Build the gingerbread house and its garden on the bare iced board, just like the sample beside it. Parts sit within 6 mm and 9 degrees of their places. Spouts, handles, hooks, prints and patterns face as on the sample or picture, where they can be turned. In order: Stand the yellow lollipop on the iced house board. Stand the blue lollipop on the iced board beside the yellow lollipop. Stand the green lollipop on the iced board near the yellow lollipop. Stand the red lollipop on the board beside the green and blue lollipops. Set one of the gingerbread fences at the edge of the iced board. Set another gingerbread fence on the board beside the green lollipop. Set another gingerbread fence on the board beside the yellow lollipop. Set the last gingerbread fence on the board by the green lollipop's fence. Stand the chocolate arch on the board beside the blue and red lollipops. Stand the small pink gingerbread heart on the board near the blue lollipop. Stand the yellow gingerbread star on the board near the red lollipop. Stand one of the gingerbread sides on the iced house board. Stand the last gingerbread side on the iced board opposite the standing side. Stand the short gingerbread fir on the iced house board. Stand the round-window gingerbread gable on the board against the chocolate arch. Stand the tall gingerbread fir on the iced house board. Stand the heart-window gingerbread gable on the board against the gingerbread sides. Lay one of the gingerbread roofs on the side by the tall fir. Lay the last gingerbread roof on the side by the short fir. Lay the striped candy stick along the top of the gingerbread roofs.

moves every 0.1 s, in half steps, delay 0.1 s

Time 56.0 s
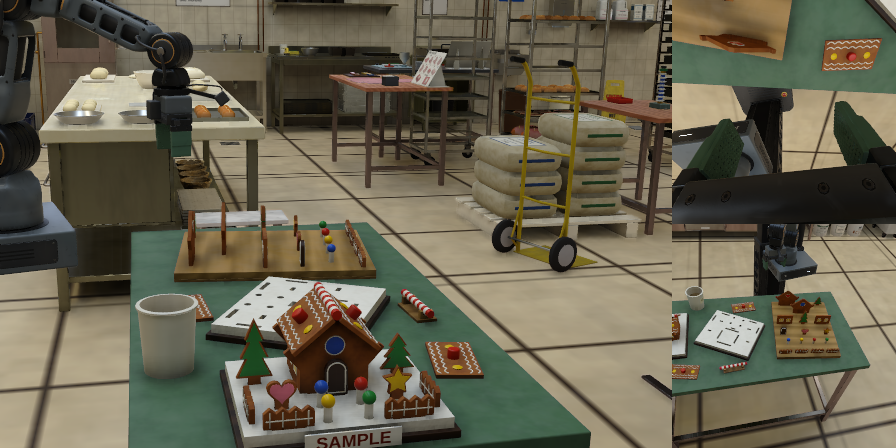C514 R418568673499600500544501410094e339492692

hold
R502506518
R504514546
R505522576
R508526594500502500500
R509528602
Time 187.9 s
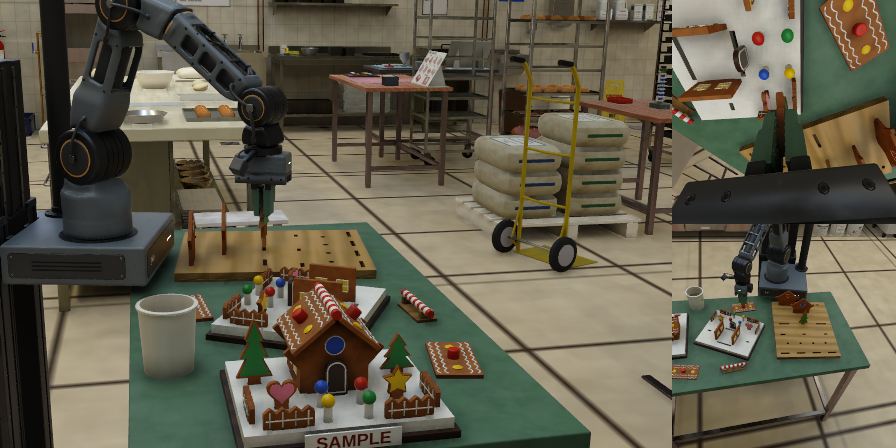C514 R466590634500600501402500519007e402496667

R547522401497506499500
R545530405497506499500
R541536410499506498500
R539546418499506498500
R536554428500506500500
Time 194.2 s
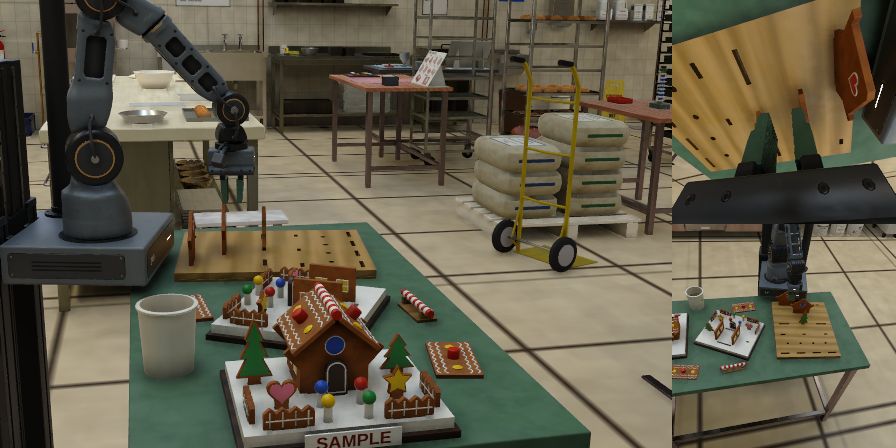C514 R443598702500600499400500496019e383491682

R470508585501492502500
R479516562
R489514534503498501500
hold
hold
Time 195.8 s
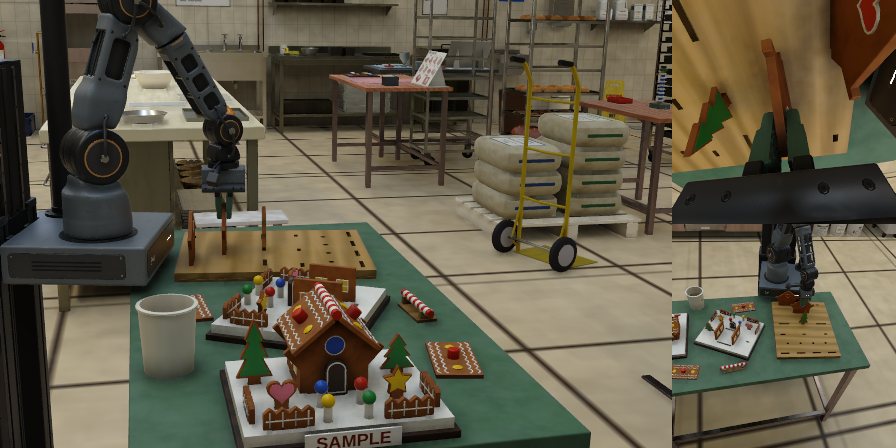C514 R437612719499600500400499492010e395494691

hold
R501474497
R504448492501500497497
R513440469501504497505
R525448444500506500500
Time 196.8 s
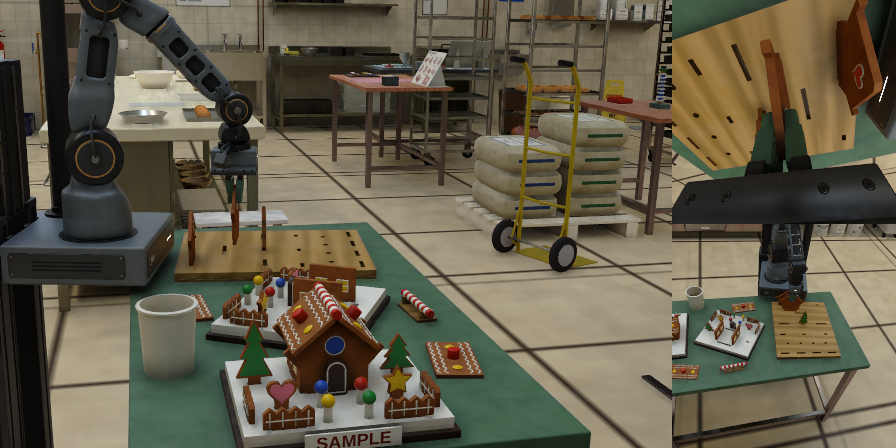C514 R446598698500600501400500500007e385491682

R547484398498510501500
R547484398498512501500
R547484398497512499500
R547486398497512499500
R547486398500512500500
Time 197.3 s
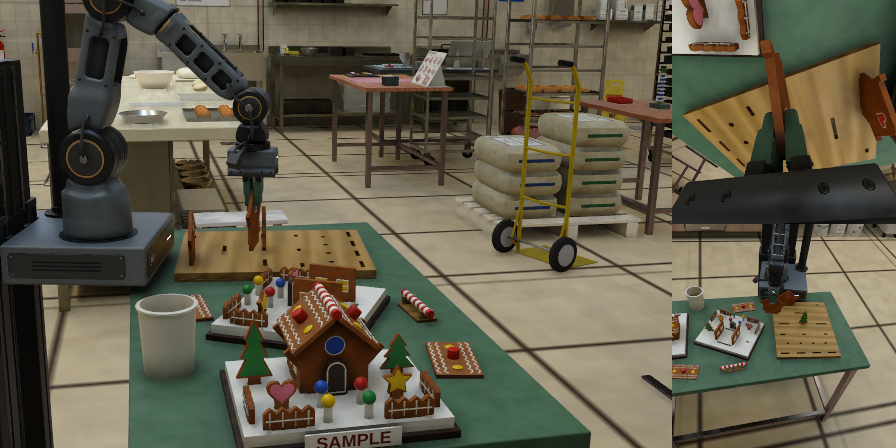C514 R458594672500600500401500510007e391492678

R547484398500512500500
R547484398497510499500
R547484398497510499500
R549486400500512500500
R549486400500512500500
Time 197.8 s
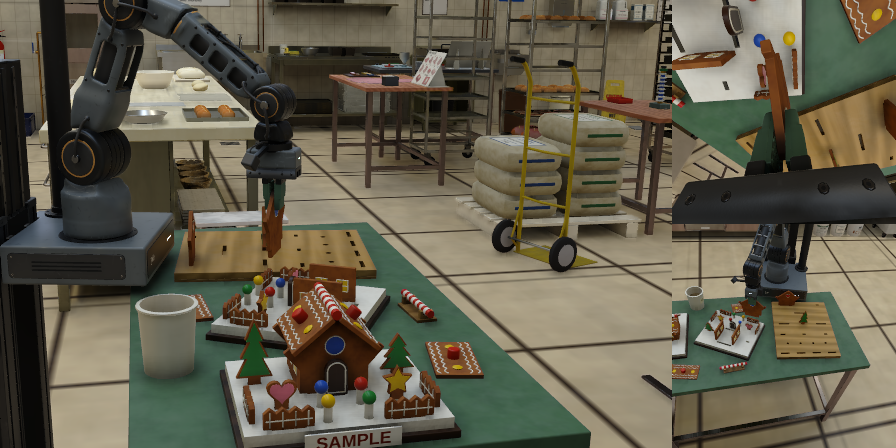C514 R471589646500600500402500520007e402496671

R546488404498510501500
R538500419497508499500
R526512442499508498500
R513512469
hold
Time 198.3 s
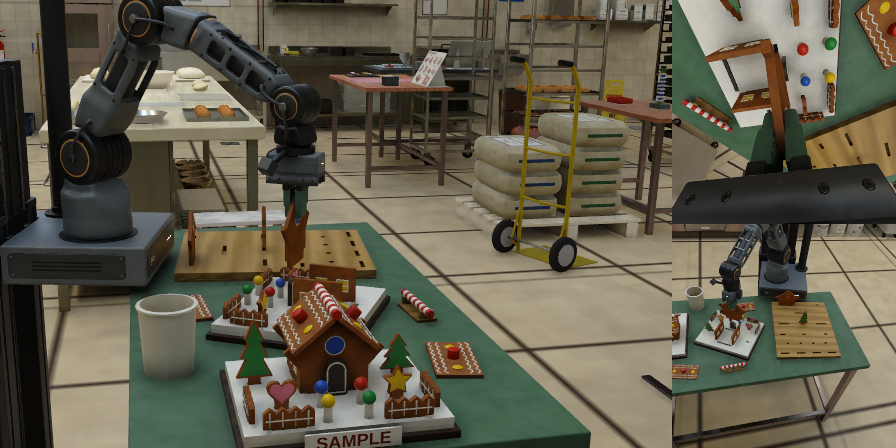C514 R481588624500600500404500529007e413502661

hold
hold
R501518502
R502536503
R501552502
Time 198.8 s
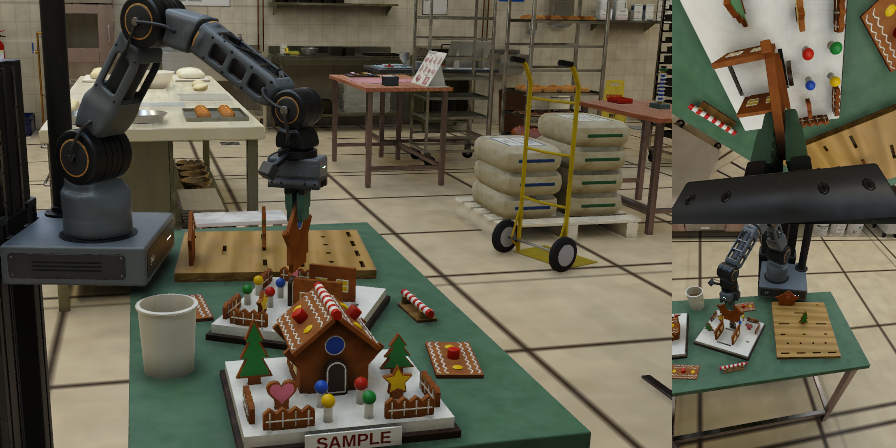C514 R481590623500600500404500529007e414503660

R500556500500498500500
R498556501
R500550500
R500532500
R500510500
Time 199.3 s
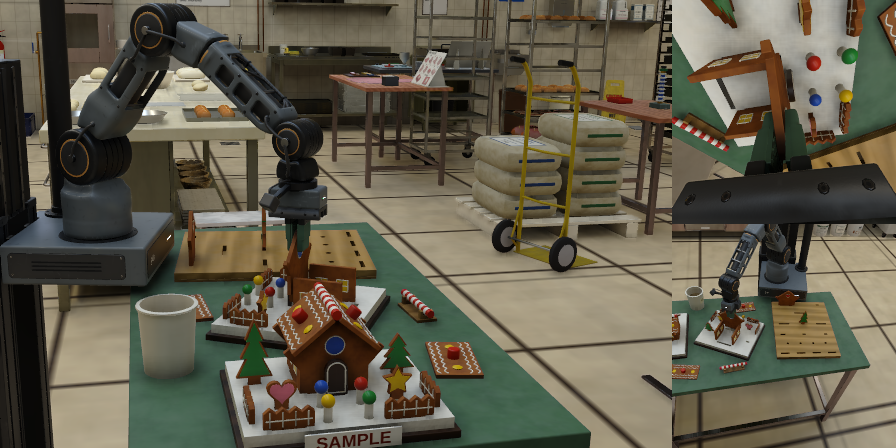C514 R482604624500600500404500529007e419507657

hold
hold
R502502499
R503504498500502500500
R502506499
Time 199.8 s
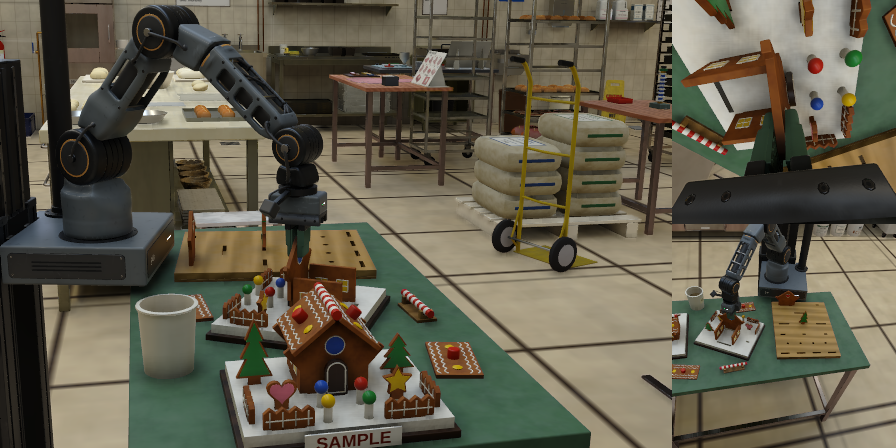C514 R482606624500600500404500529007e420508657

R500510500
R500514500
R500518500
R500518500
R500516500
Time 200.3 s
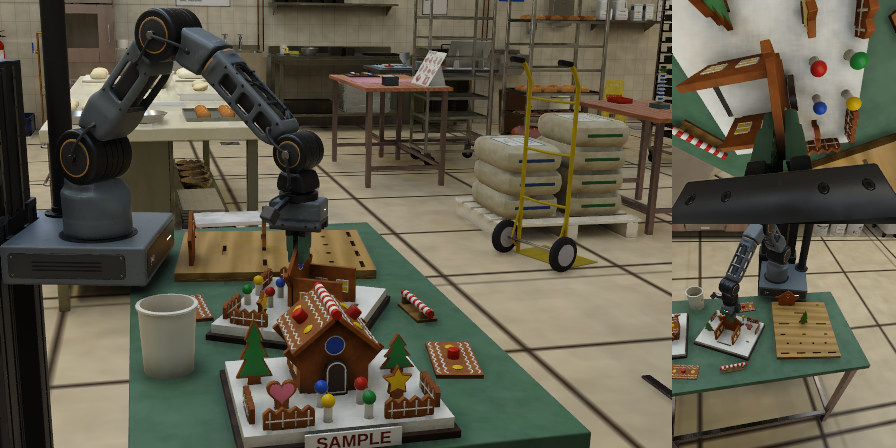C514 R482609623500600500404500529007e421509656

R500510500
hold
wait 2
R500500500500500500511
hold
hold
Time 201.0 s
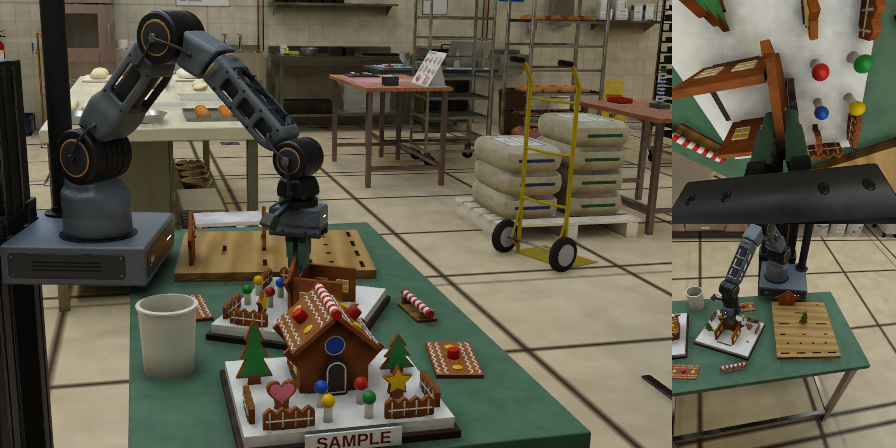C514 R482611623500600500404500529007e422510656

hold
hold
hold
hold
hold
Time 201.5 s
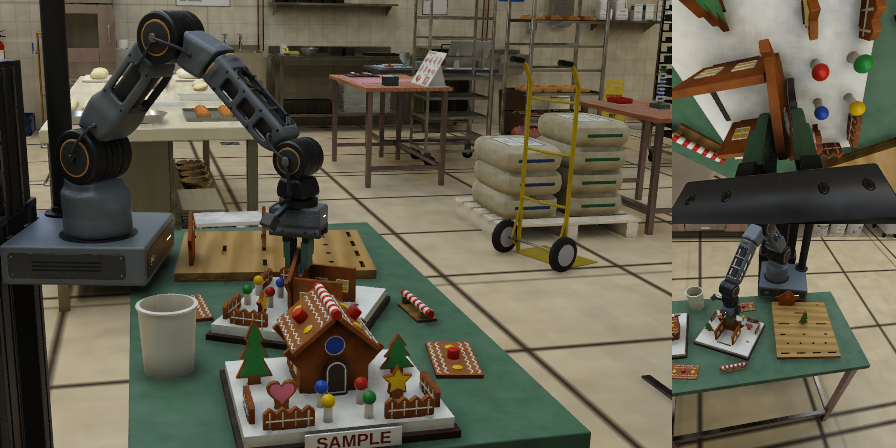C514 R482611623500600500404500529018e422510656

hold
R500474500
R499448503
R501432512500498500500
R501438526
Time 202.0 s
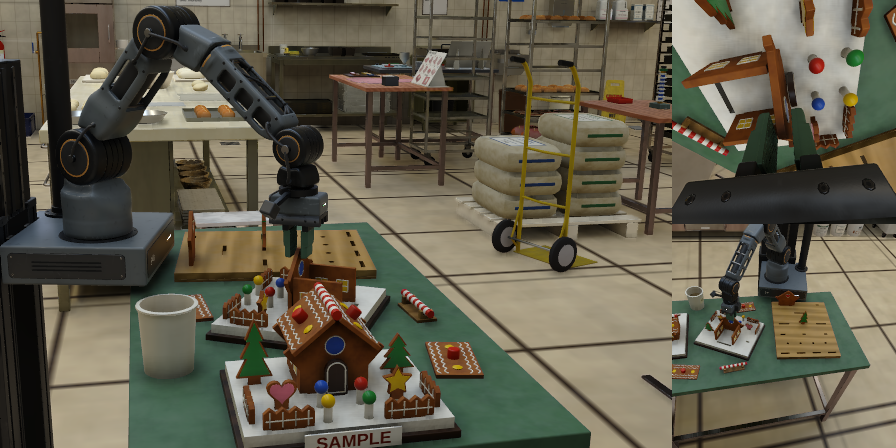C514 R482604624500600500404500529018e420508657

R500458558500494500500
R497482589500490500500
R495496607500488500500
R494502610501488502500
R490504610501488502500
